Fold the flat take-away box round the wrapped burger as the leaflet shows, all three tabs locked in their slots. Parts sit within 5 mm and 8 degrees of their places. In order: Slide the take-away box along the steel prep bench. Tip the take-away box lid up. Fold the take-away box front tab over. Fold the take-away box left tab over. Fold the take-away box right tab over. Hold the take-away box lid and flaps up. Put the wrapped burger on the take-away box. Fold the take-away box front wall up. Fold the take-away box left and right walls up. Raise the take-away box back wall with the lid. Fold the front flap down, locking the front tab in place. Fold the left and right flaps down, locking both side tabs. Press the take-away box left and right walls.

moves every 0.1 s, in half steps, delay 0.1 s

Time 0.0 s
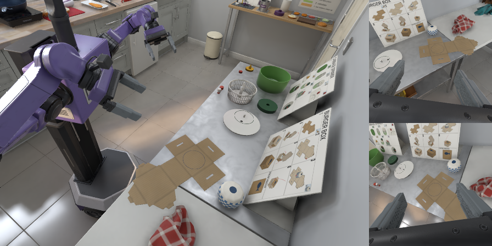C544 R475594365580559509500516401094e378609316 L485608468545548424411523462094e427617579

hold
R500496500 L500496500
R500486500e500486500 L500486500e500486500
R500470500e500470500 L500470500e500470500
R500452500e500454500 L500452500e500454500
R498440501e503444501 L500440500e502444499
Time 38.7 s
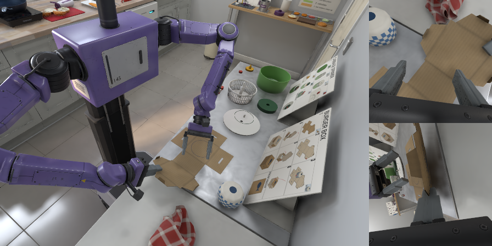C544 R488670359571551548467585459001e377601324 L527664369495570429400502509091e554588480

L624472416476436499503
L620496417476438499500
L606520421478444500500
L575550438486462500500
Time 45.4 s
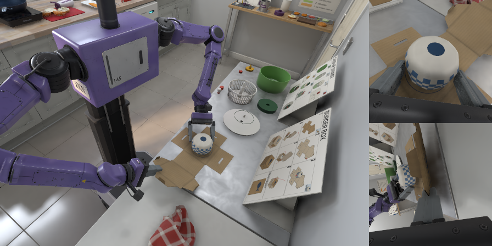C544 R489670359571551548467585459001e377601324 L533677401503558418400500496092e545603517

L505508504
L505512504
L504512502
hold
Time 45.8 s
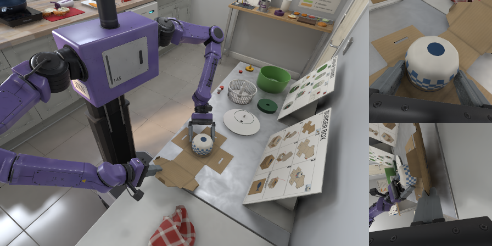C544 R488670359571551548467585459001e377601324 L533679402503557418400500496092e545604518

R501500502498500504500 L500506500500500500510
R504492507489500509500 L500502500
R509482514482498516500
R516474521473498522500
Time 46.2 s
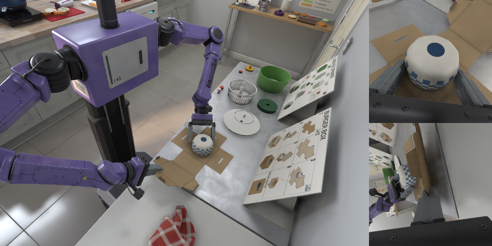C544 R489669360569556545464581455001e378598323 L533679401503557418400500496094e545605518

R518470524467498526500e563428476
R519470526463498528500e573426480
R523468533456498535500 L500502504
R530466540447498543500 L499506510
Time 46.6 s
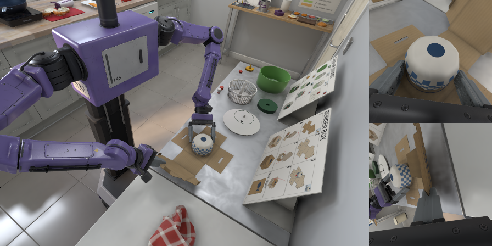C544 R492664364559575532452563439001e390587319 L533679402503557418400500496094e544605518

R539466551437500550500 L499510513
R544470555433500552500 L500518514
R548480560432500553500 L502518511
R550490560432500553500
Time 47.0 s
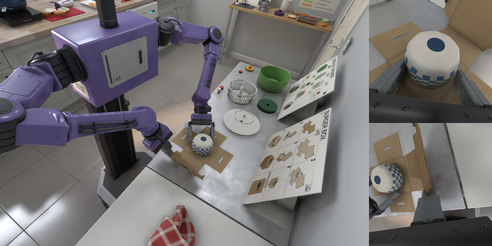C544 R499658373533594498440520423001e425569324 L533681404503557418400500496094e543606519

R549500562432500553500
R548508560433500552500
R542514554440500548500
R534516547449500539500
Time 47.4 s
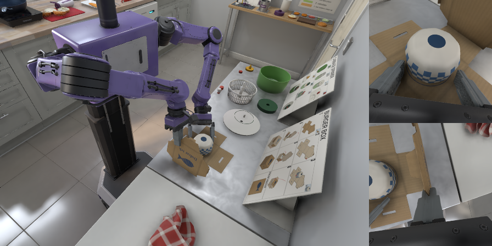C544 R507659383503592460442469425001e459561353 L533681404503557418400500496094e543606519

R521512534467502526500
R511506517
R503502505495502503500
hold
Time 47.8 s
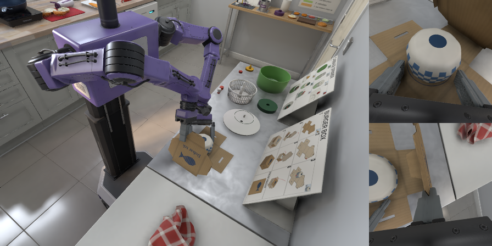C544 R510660387492584447447451431001e467564368 L533681404503557418400500496094e543606519

hold
hold
Re500514486
Re499536465
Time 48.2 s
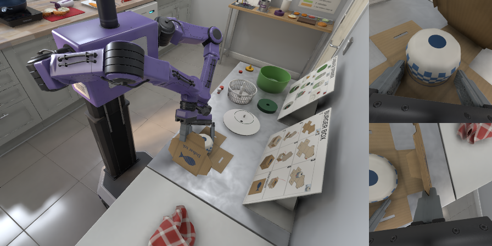C544 R510660387492584447447451431001e467565367 L533681404503557418400500496094e543606519

Re499560451
Re497570447
Re495574451
Re494578457
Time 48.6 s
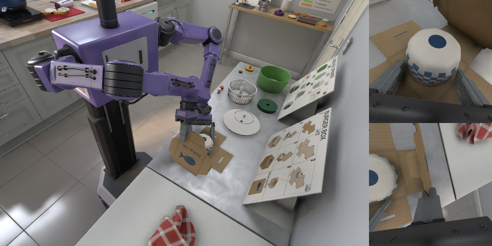C544 R510660387493584447447451431001e467575359 L533681404503557418400500496094e543606519

R500496500500500500500e494566468
R502482503e493530481
R507466507500498500500e499498498
R512446516499498498500
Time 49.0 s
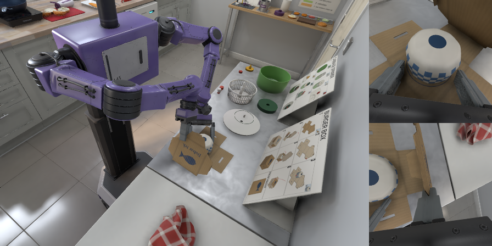C544 R511657388493584447447452430001e466582355 L533681404503557418400500496094e543606520

R521436525501498497500
R528434537
R533444545
R539454551
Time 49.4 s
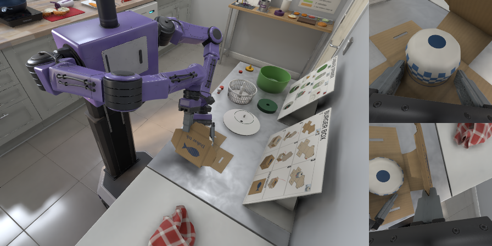C544 R514646393493585447448452430001e468576360 L533681404503557418400500496094e543606519

R538468549
R534480542502500496500
R524488530502500496529
R509494511504500495500
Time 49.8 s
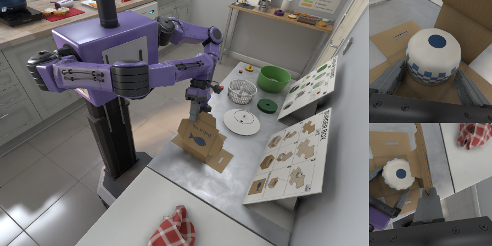C544 R520642401493585447447452430002e471575368 L533681404503557418400500496094e543606519

R495492492507500493500
R477484472516500488500
R459470457524496482503 L499502503
R439452449534490476500 L500492514
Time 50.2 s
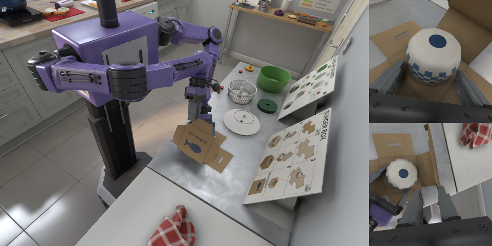C544 R517639398499589454445461426033e466574358 L533681404503557418400500496094e543606520

R428446451538478478510 L504480533503498501495
R432462467535456487500 L517472560507494503500
R444486486526436496510 L531472575514486508483
R456506502517422501500 L546482573529472515500
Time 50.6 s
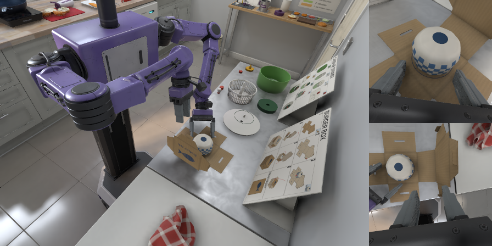C544 R506632391516596475461483409053e450576336 L536677413505560420400499493072e540599527

R465516508514420503511 L554492556541460524482
R469520508510418505500 L554500544550454530500
R469524508510418505510 L550502537555452531482e518480477
R469526508509418506500 L546502535555450531500e529480460
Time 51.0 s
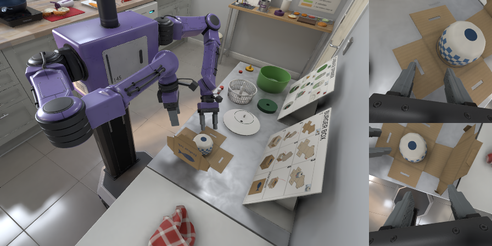C544 R500635393522597492510490401074e440581328 L545677422512580441407489466036e540593528

R471530511509418506510 L545500533557450530483e536480444
R480532510509418506500 L546498532557450530500
R495540510510418505510 L545498530555450531488
R522552505510420505500 L542500528552452529500
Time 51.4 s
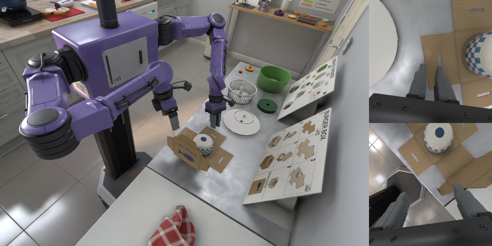C544 R496641395519598507556496417094e434585325 L553677427509596474423490437004e546589518

R552566500508430505500 L533506522547458525495
R588574494505454504500 L522520512535470518500
R614580489503478501500 L510530505522480512500
R625588480e568554547 L504526502
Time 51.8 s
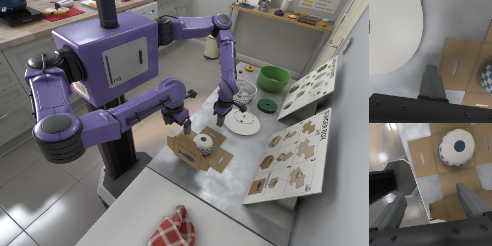C544 R509653394512598517580500440094e441591329 L558679430500600497439497421000e551587507

R614598475 L501514502
R587612476499500498500
R555616479
R529608486
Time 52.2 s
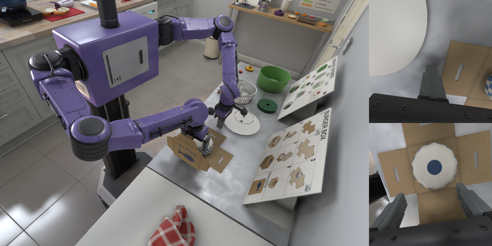C544 R526672390511598517581501441094e450601336 L558681430499600498440498420000e551587505

R513586494
R503560498
R500534500
R500516500
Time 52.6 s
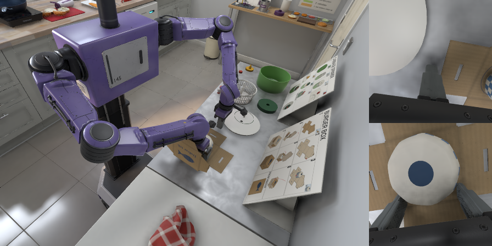C544 R527683389512598516580500440093e451607339 L558681430499600498440498420000e551587505

hold
hold
hold
hold
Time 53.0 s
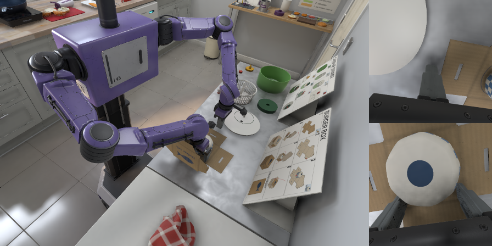C544 R527683389512598516580500440093e451607339 L558681430499600498440498420000e551587505

hold
L497508492
L494514487
L492520488
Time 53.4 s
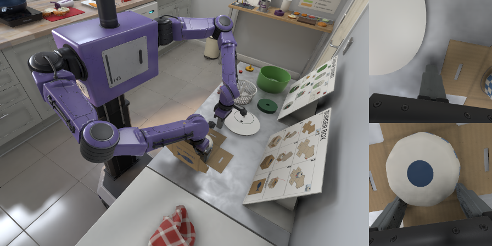C544 R527683389512598516580500440093e451607339 L557682429499600498440498420000e551588504

L495522492
L496516493
L496508490
L495504489
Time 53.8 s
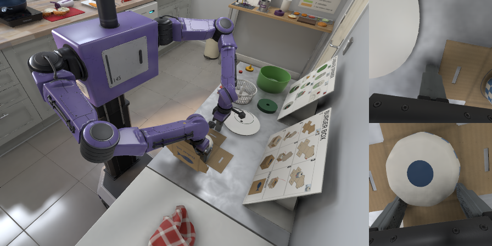C544 R527683389512598516580500440093e451607339 L556684428499600498440498420000e552589502

L492502488500500500500
L494500490
L496496493
L498490494
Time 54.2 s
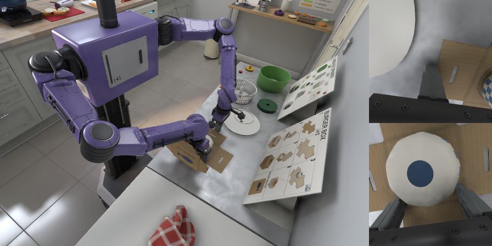C544 R527683389512598516580500440093e451607339 L555684427499600499440499420000e552588501

L497482495
L495474492495500503500
L494468490492500505500
L491464486489500509500
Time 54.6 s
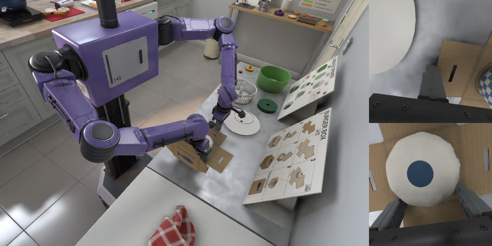C544 R527683389512598516580500440093e451607339 L555681427498600497441497420000e552587503

L488460481488500510500
L485458476486500511500
L479458471486500511500
L476462466484502512500
